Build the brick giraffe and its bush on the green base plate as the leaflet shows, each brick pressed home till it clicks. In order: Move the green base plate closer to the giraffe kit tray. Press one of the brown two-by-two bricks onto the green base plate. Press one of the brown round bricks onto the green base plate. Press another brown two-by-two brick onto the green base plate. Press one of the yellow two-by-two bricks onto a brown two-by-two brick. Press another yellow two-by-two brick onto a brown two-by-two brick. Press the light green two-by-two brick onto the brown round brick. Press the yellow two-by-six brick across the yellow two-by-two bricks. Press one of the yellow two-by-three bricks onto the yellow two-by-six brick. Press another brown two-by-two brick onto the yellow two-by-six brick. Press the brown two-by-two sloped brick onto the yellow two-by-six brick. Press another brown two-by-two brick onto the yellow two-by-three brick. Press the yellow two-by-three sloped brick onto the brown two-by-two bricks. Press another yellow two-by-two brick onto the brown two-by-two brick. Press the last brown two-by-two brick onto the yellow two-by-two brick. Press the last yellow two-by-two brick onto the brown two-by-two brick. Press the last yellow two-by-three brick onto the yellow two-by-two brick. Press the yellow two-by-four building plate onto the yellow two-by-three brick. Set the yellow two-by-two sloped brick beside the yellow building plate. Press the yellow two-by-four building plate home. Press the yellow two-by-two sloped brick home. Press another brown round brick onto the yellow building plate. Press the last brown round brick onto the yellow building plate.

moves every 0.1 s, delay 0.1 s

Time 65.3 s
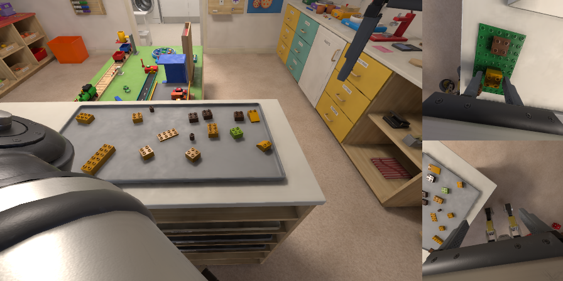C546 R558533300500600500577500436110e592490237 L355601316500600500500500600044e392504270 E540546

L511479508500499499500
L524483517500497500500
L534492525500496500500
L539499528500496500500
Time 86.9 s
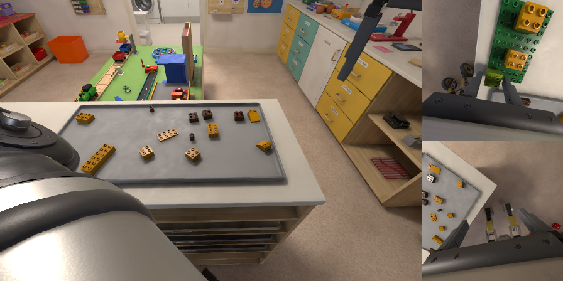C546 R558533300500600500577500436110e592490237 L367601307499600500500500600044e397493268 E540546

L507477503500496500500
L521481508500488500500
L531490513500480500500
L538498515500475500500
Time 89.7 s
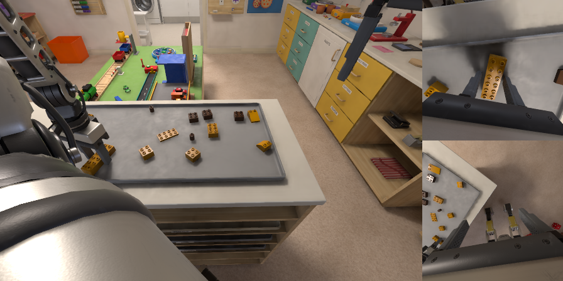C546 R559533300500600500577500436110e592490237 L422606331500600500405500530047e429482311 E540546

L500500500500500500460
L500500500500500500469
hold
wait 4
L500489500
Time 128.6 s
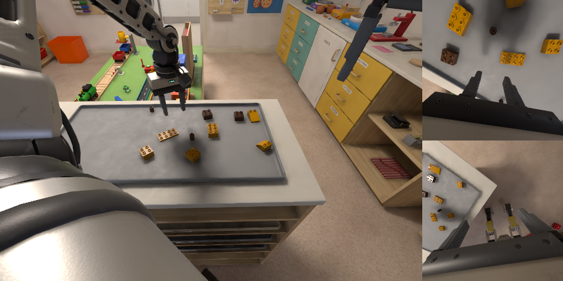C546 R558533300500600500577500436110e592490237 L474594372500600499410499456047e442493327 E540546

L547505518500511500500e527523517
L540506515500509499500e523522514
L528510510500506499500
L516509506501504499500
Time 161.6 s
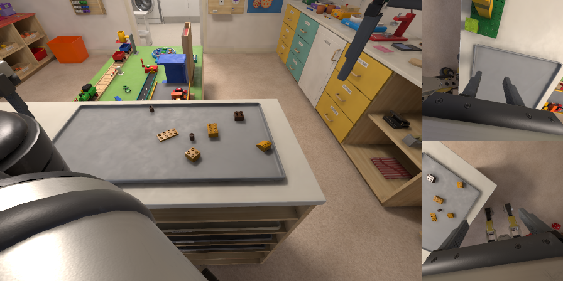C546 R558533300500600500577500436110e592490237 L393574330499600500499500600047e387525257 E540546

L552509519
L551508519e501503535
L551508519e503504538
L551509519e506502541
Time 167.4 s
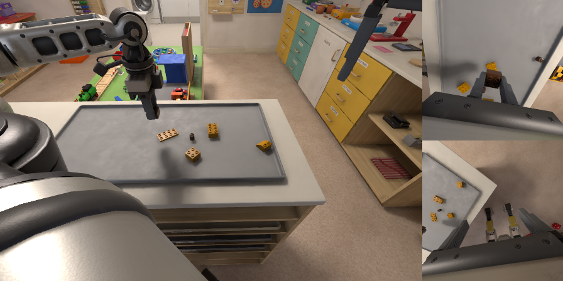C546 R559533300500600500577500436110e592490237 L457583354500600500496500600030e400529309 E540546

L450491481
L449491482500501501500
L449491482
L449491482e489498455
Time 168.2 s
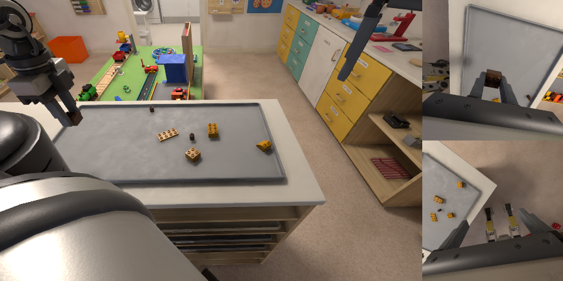C546 R559533300500600500577500436110e592490237 L412575337500600500497500600030e387526269 E540546

L449492482500501500500e501500472
L449492482e502499478
L449493482e502499483
L449494481
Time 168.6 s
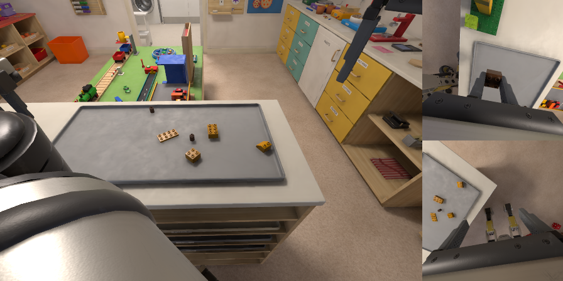C545 R559533300500600500577500436110e592490237 L389572329501600500498500600030e387526257 E540546

L449495481
L450498481499501501500
L452500483e501499498
L461505486e500504500
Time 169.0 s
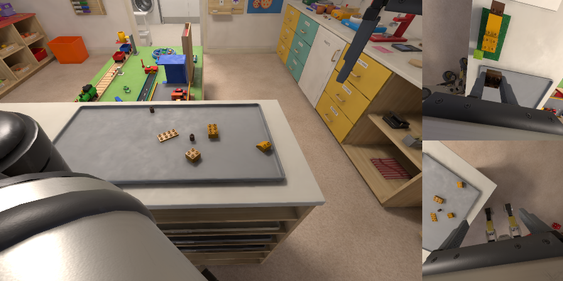C546 R559533300500600500577500436110e592490237 L367570320501600500499500600030e388526252 E540546

L473508490
L486508496
L496505500
L500502501
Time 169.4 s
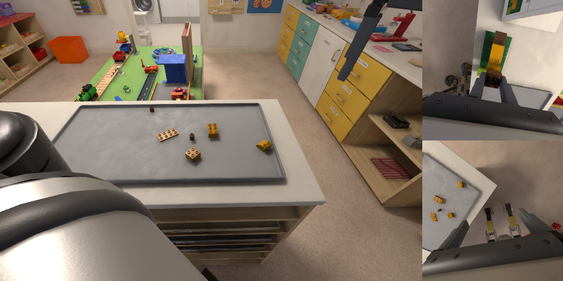C546 R558533300500600500577500436110e592490237 L355572315500600500499500600030e388526252 E540546

hold
L500501500
hold
hold
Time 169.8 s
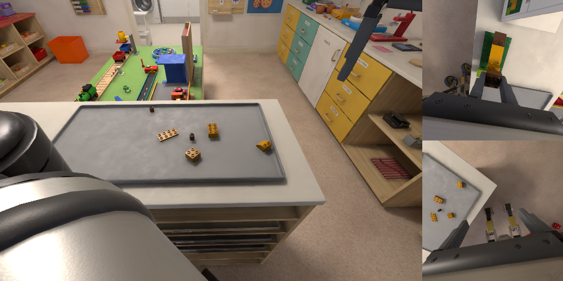C546 R559533300500600500577500436110e592490237 L354573315500600499499501600030e388526252 E540546

hold
L500502500501500500500
L500504500501501500500
L500505499
L500504500
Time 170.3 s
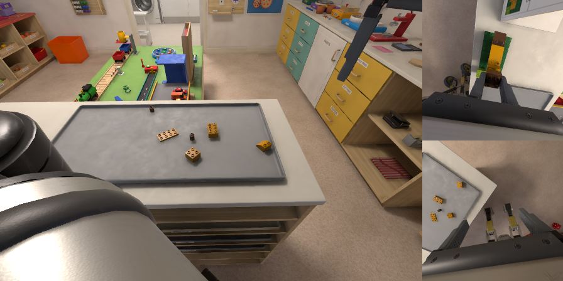C546 R559533300500600500577500436110e592490237 L354574315500600500500500600030e388527252 E540546

L500504500
L500504500
L500504500
L500505500
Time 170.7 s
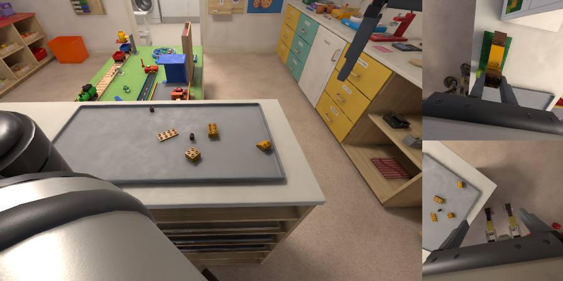C546 R559533300500600500577500436110e592490237 L354576315500600500500500600030e388528252 E540546

L500510500
L500515500
L500513500
L500512500
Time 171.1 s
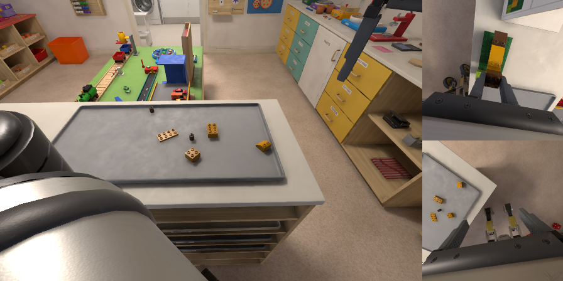C545 R558533300499600500577501436110e591490238 L354577316499600501500499600030e387529252 E540546

L500507500
L500501500
L500500500
hold
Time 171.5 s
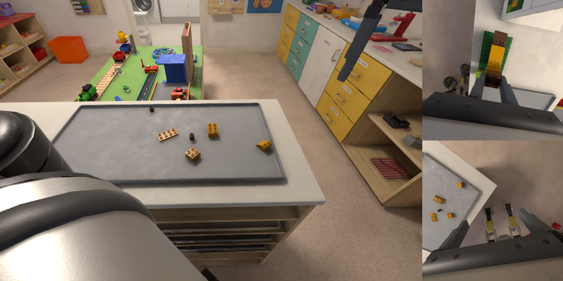C546 R559533300500600500577500436110e592490237 L354577315500600500500500600030e388528251 E540546

hold
hold
L500500501500500500514
hold
L500500500
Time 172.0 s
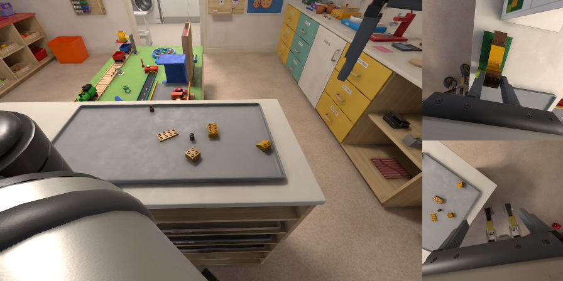C546 R559533300500600500577500436110e592490237 L354577315500600500500500600044e388528251 E540546

hold
L500498500
L500487500
L503477500e500492502
L518478502500502500500e501494497
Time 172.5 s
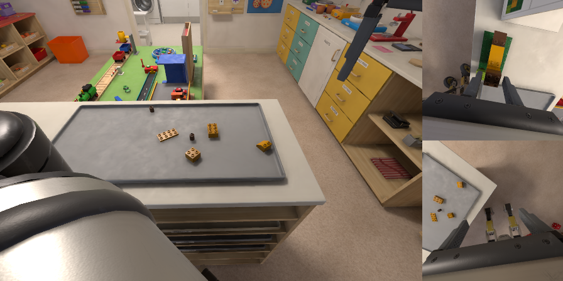C546 R559533300500600500577500436110e592490237 L354575315500600500500500600044e388527252 E540546

L534484505500505500503e502496492
L545492506500507500500e501504493
L550499507500507499503e500512496
L551504509500507499500e499513501
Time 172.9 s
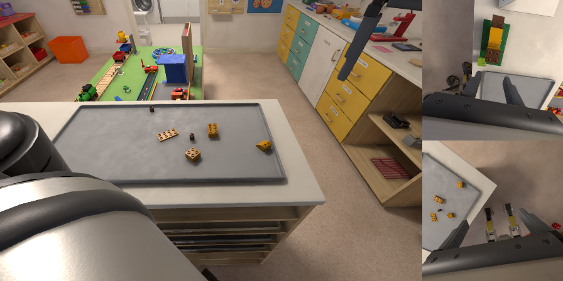C546 R558533300500600500577500436110e592490237 L367567317499600500507500600047e389526249 E540546

L551508510500508500500
L551511511500508500500
L550512512500508499500
L550513512500508499500e497504518
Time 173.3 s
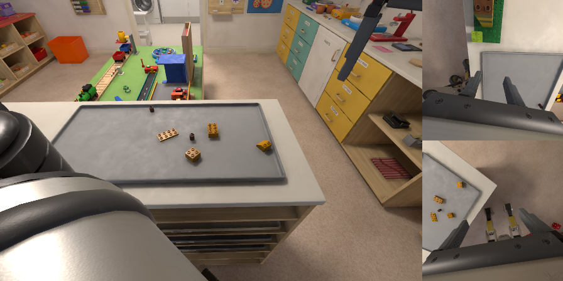C546 R558533300500600500577500436110e592490237 L390570322499600501518500598049e388529250 E540546

L549514513500507499500e496507522
L549515513500507499500
L549515513500508499500
L549515512500508500500
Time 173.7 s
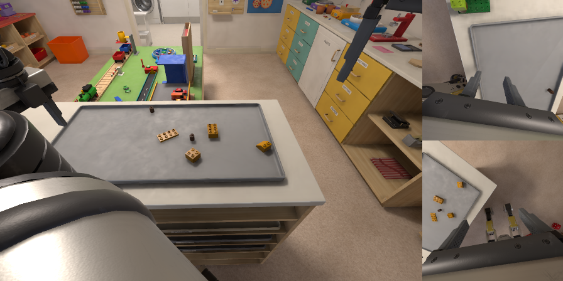C546 R558533300500600500577500436110e592490237 L412577327500600501529499596049e387532260 E540546

L549515512500508500500e502501540
L549515512500508499500e504503542
L548514511500507499500e508502545
L549514509500507500500e511501547
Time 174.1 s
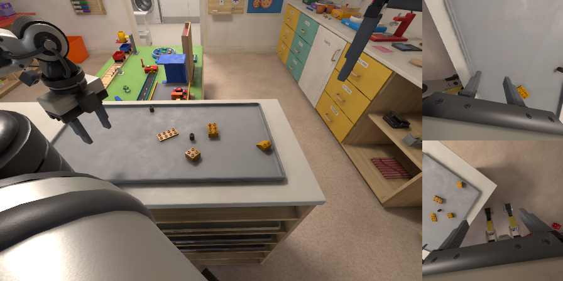C546 R559533300500600500577500436110e592490237 L433583333500600500541500591049e387531277 E540546

L550514507500508500500
L551513505500508499500
L551512502500508499500
L550512499500508500500
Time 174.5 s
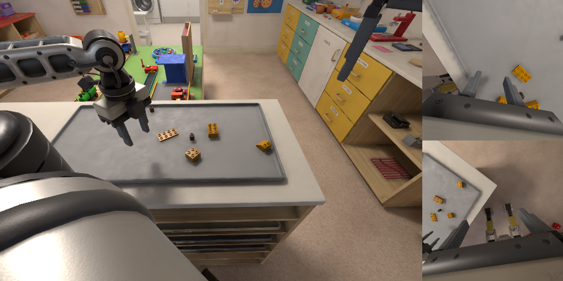C546 R558533300500600500577500436110e592490237 L455590336500600500551500586049e394531299 E540546

L550511497500508500500
L549510496500507499500
L546510496500506499500
L534512497501505500500
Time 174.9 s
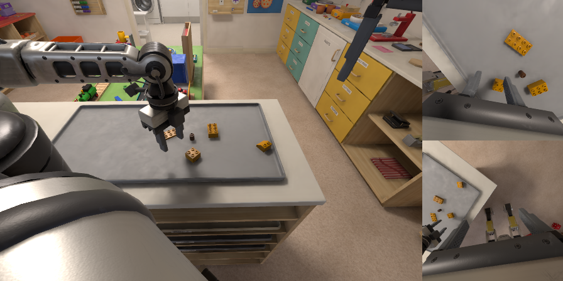C546 R558533300500600500577500436110e592490237 L478595335500600500561501579049e408533318 E540546

L521513498501503500500
L509508499
L503502499500501499500
L500500500
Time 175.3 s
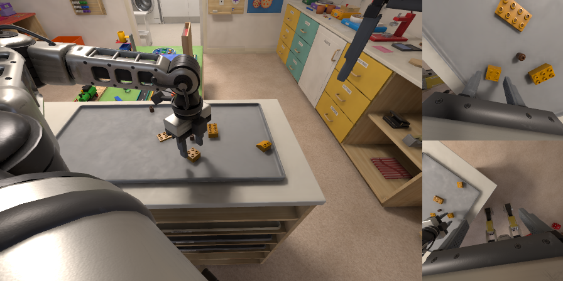C546 R558533300500600500577500436110e592490237 L488599335499600500564500576049e417535326 E540546

hold
L500501500
L500507500
L499514501500501500500
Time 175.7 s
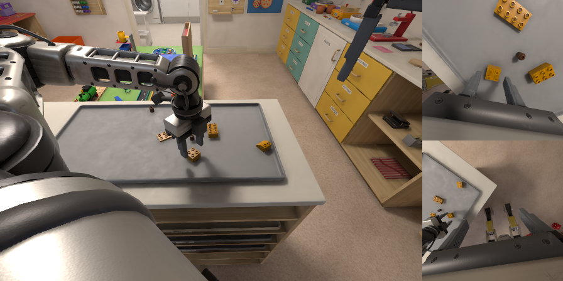C546 R558533300500600500577500436110e592490237 L488599335500600500565500576049e417535326 E540546

L499516501
L500513500500501500500
L500508500
hold
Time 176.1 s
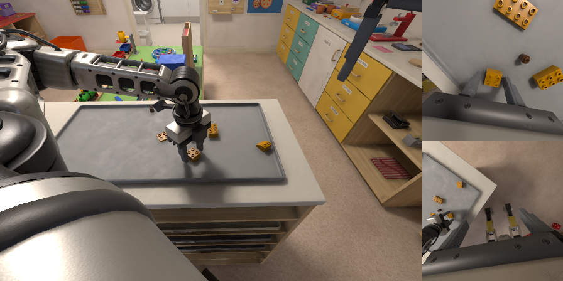C546 R559533300500600500577500436110e592490237 L488605335500600500566500575049e418536327 E540546

hold
L500499501500500500460
L500500500500500500460
L500500500500500500465
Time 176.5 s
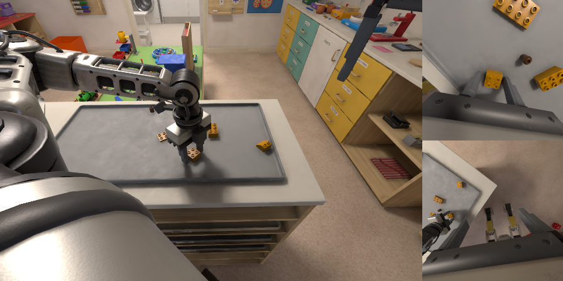C546 R559533300500600500577500436110e592490237 L488606335500600500566500575034e418536327 E540546

hold
hold
hold
L500488500
L498475500
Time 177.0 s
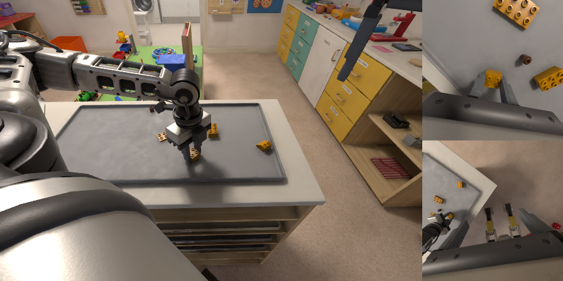C546 R559533300500600500577500436110e592490237 L488606335500600500566500575030e418536327 E540546

L484472501500498500500
L469475503500495500500
L458481504499493500500
L452486504499493500500
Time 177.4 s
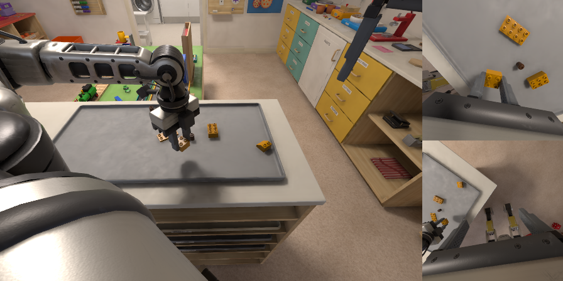C546 R559533300500600500577500436110e592490237 L479594336501600500562499578030e410533321 E540546

L449488503500492500500e466497458
L449488501500492501500e469500455
L450488499500492501500e475501455
L450487497500492501500
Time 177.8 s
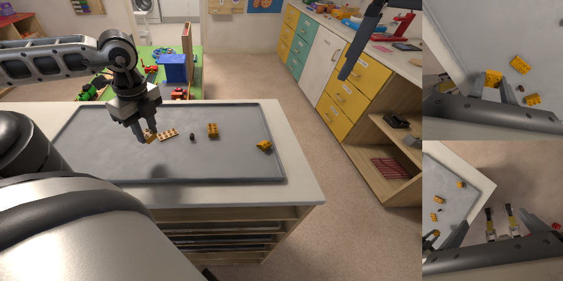C546 R559533300500600500577500436110e592490237 L456588336501600500553500585030e396531302 E540546

L450486494500492500500
L451485492500493500500
L452485490500493501500e491502457
L452485489499492501500e493504459
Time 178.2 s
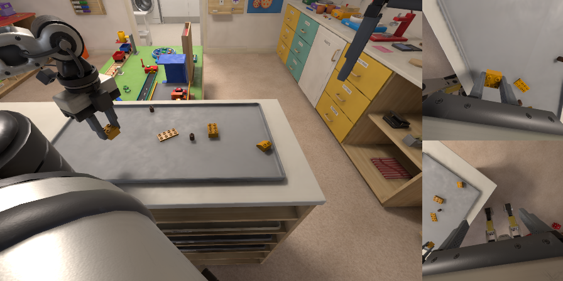C546 R559533300500600500577500436110e592490237 L435582333501600500543499590030e388531281 E540546

L452484488500492500500e497502462
L452484488500492500500e499500465
L452485488500492501500e500499469
L452485488500492501500e501499474
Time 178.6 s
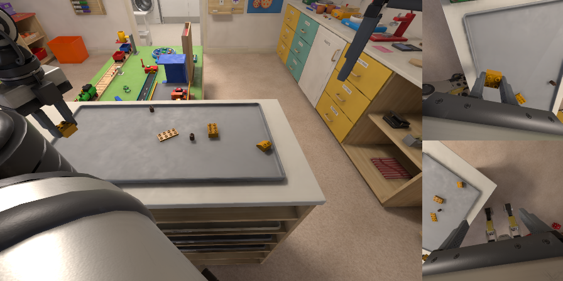C546 R559533300500600500577500436110e592490237 L413575328501600500531499595030e387532263 E540546

L451485488500492501500
L451485488499492500500
L451487488499492500500
L451488489500492501500
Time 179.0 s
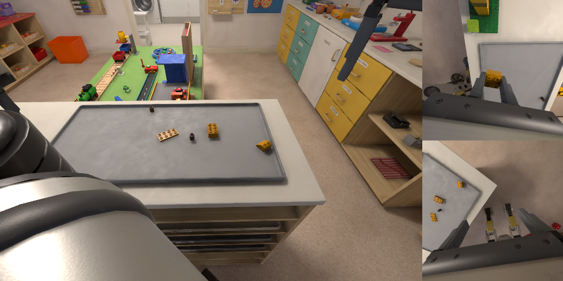C546 R559533300500600500577500436110e592490237 L392568322501600500519500598030e388531253 E540546

L450491490500493501500e501497495
L449494491500493501500e500499500
L450497492500492501500
L452500493500492501500
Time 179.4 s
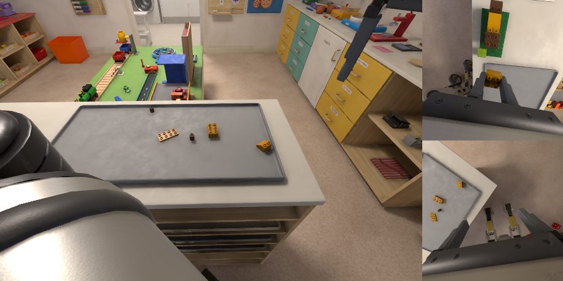C546 R558533300500600500577500436110e592490237 L370565317501600500508500600030e388529250 E540546

L461505495500494501500
L473509497500497501500
L487508499
L497505501
